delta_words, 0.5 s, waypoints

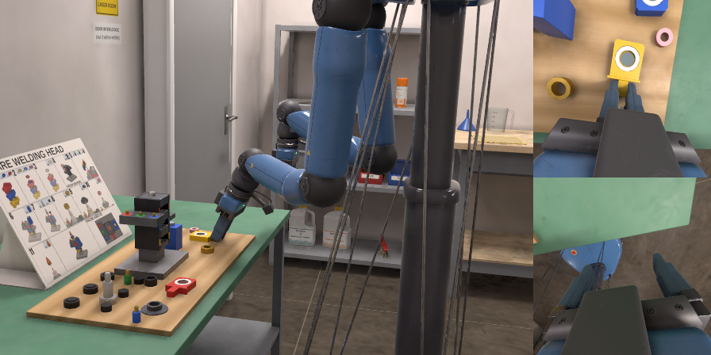R 71 425 1847, 0 100 0, 24 0 97, 94. L -116 504 1615, -40 91 13, 31 0 95, 15. Base. Camera 1395, 1 21 98, 100 -3 0

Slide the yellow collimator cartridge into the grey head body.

R right 0 L right 21 up 61 near 150 ccw 3 close 15 B500500500
